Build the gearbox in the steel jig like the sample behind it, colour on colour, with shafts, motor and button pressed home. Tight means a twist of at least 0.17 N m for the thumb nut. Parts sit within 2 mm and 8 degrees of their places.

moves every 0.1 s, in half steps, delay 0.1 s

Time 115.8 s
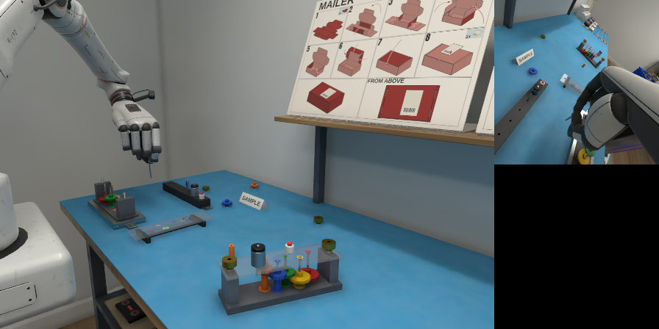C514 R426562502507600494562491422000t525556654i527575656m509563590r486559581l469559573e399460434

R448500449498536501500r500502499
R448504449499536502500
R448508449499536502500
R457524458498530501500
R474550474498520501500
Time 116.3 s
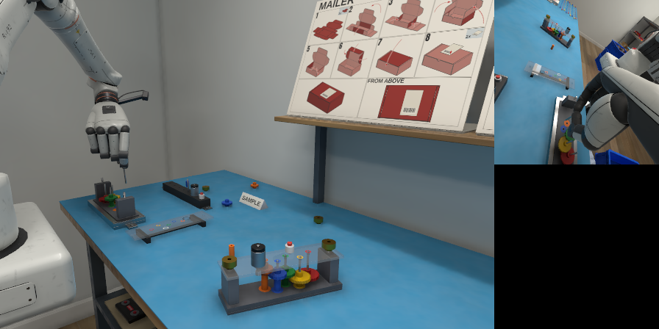C514 R411562489504600492533491406000t525556654i527575656m509564589r486561579l469559572e397456431

R488564487499510502500
R496554493
R499534496
hold
hold
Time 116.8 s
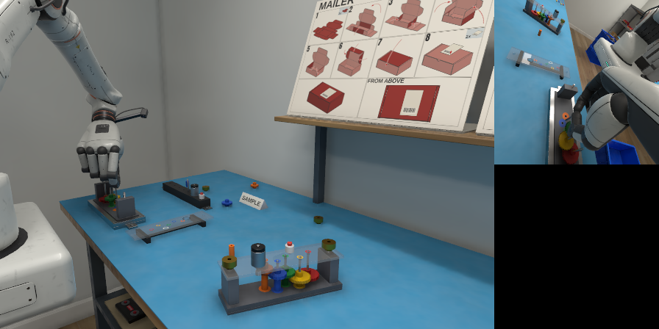C514 R407575486504600491524490403000t525556654i527575656m509564589r486561579l469559572e397461434

R501496498
hold
hold
R502498499502500506500
R504498501503500510500
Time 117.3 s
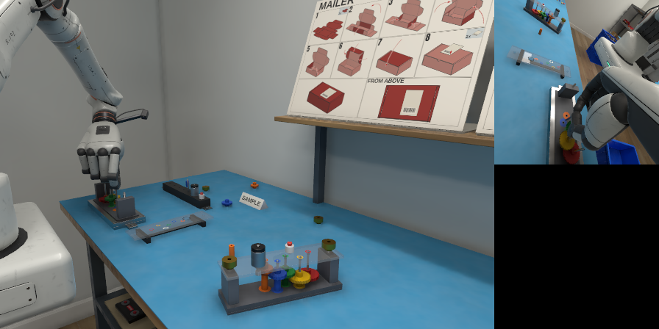C514 R408576486503600491524491403000t525556654i527575656m509564589r486561579l469559572e397461434

R504498501
R502500499
R499510498
R499520498
R499516496
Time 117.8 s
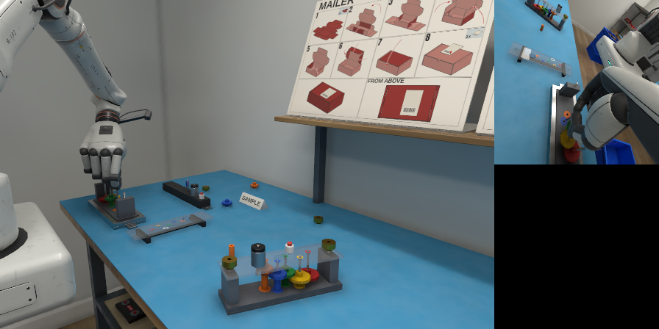C514 R408576487499600492524493403000t525556654i527575656m509564589r486561579l469559572e398461434

hold
hold
R501500498
hold
hold
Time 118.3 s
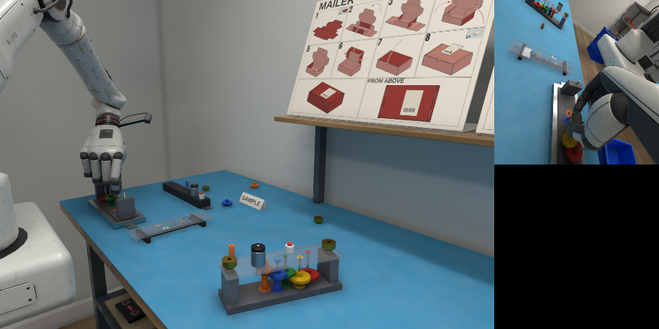C514 R408578486499600492524493403000t524556654i527575656m509564589r486561579l469559572e398461435

Rt501508496i501493497l500500501
Rt502514493i502488493m500500501r500500501
R499504498t503518491i503484491
R499506498
R501510498m500500499r499500499
R501514498l501500499
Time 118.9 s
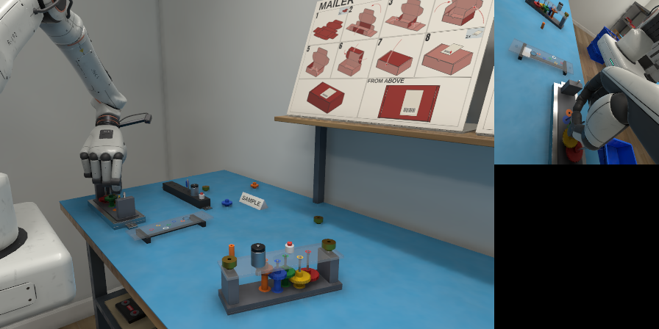C514 R408579487499600492524493403000t525557654i528575656m509564590r486561580l469559573e398461435

R501514496i502483490r500501499
R499514496
hold
hold
R501504496
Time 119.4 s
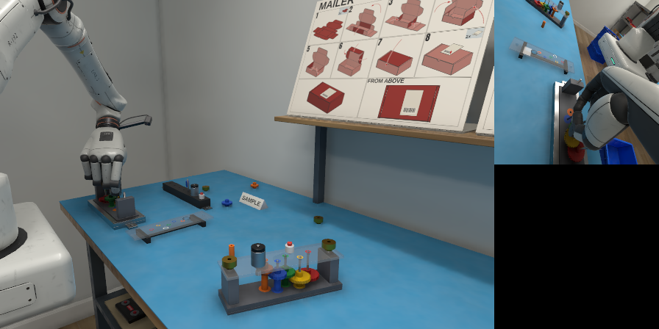C514 R408580487499600492524493403000t523557653i526576657m509564589r486561580l469559572e398462436

R501498496
hold
hold
Rt505514493i504484490
Rt505513493i503485490m500501499r499500499
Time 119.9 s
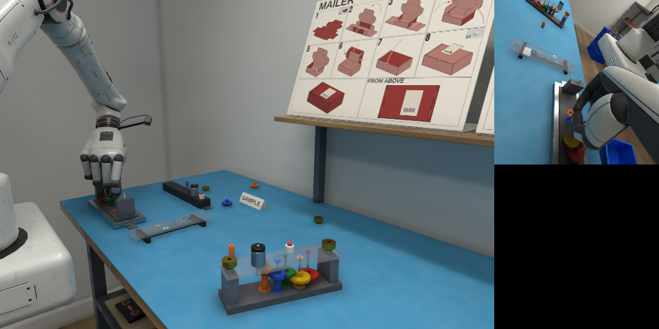C514 R408580486499600492525493403000t523557653i526576657m509564589r486561580l469559572e398462435

R502498499t504509496i502489494m500501497r499501497l500501498
R502498501t503506497i501492495m500501498r499501498l500501499
Rm500499500
Rt503507497r500500501l501500501
hold
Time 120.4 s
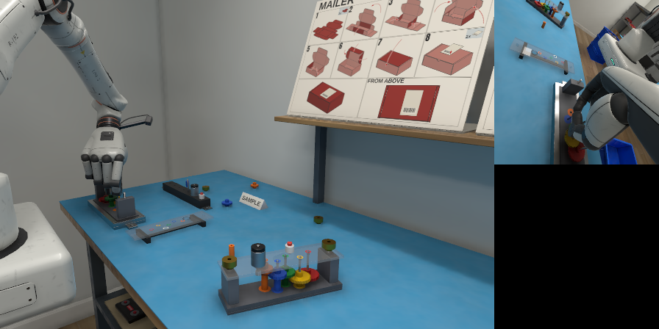C514 R408580487499600492524493403000t524556653i526576657m509564587r485562578l468560571e398462436

hold
Rt502503499i501496498
R499496498t499500500i500499500r500500499l500500499
Rt500499500i500501500
R499494498t500498500i500502500
R501480498t501498499i500502499
R501460498t500497500i499503500m500500501r500500501l500500501
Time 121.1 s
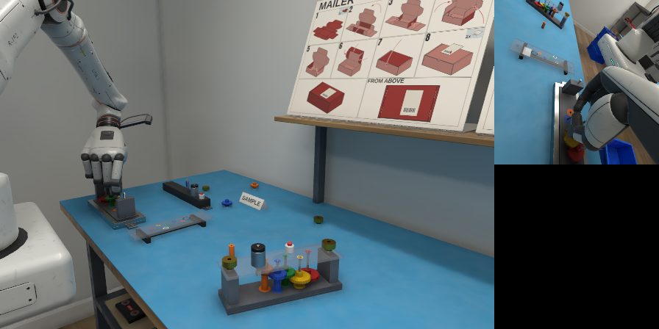C514 R408579487499600492524493403000t524554654i526577657m509564588r486561578l468560571e398462435

R499438498t500491501i499510500m500498507r500500504l501497503
R501424502t500493501m500499508r500498505l502497507
R513440523500488500500m500499508r500497509l502497509
R528470546500474500500m500500509r500498505l501498507
R536496558499468498500m499500508r500497506l500500503
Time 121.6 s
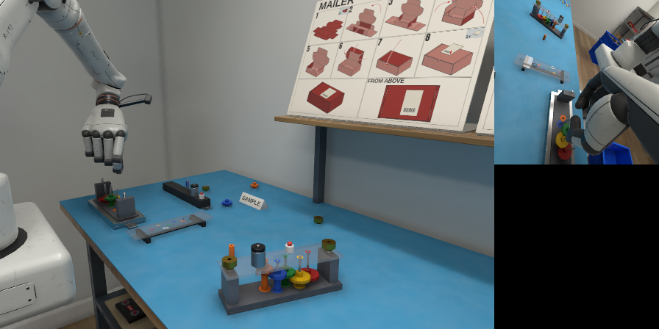C514 R410564491499600493531494405007t524546654i525587657m509562597r486559586l469556579e398457431

R539504564499466498500m499500506r500498505l501500502
R540508566501464498500l501500502
R540512566503464497500m500500502r500500503l501500502
R537514564503464497500r500501502l500500502
R540514566502464499500l500500502
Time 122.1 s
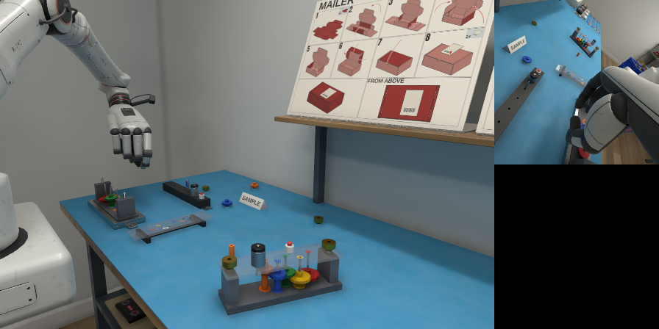C514 R421566508502600493559493419007t524546654i525588657m509562605r486556593l470556583e398467439

R540516566502464499500
R540518566504464499500
R537518564504464499500
R539518564504464499500
R539522562504464499500
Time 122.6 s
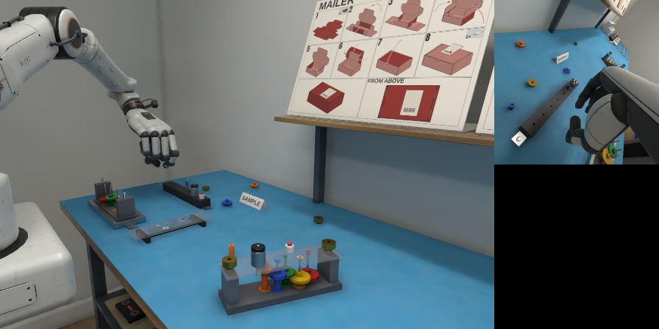C514 R431570526503600494582494443007t524546654i525588657m509562605r486557594l469556584e399478445

R539524562506464498500
R537526562506464498500
R536530560504464499500
R536536558504464499500
R531542551504466499500
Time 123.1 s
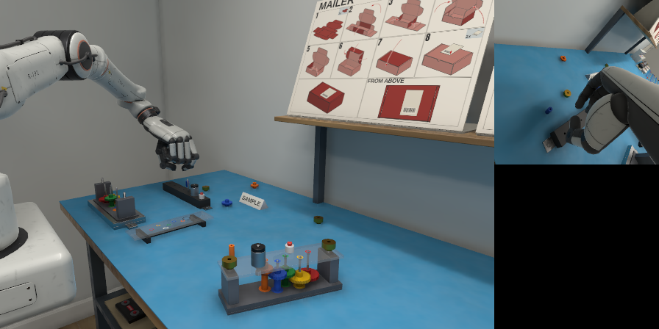C514 R441578543505600496596494472007t524546654i525588657m509562605r486557594l469556584e402489449

R522542533504474499500
R511536518504482499500
R502520508
R500506500504496499500
hold
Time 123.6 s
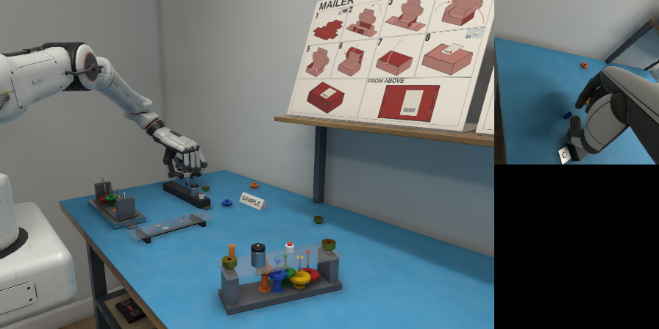C514 R445587550506600498599494489007t524546654i525588657m509562605r486557594l469556584e404494450

hold
R499512502
R500526506
R502532506501500502500
R501524502502500501500
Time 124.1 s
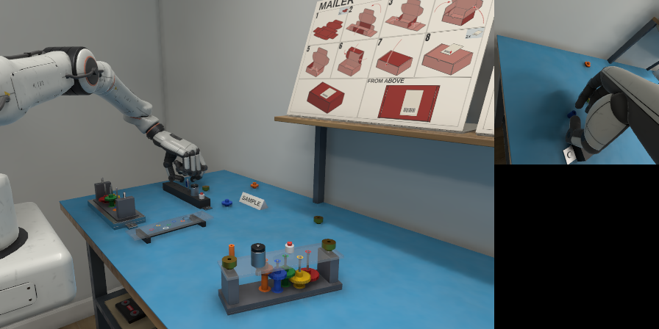C514 R445591551506600499599494490007t524546654i525588657m509562605r486557594l469556584e404497451

R499512498
hold
hold
Rt501502500i500496499
Rt500505500i500494499
